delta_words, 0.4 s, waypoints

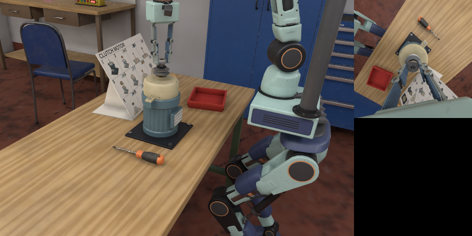R -40 306 1037, 0 100 0, -87 0 -50, 34. Base. Camera 606, 2 46 89, 100 -4 0

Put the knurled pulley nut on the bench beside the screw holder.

R right 0 ccw 47 close 34 B500500500
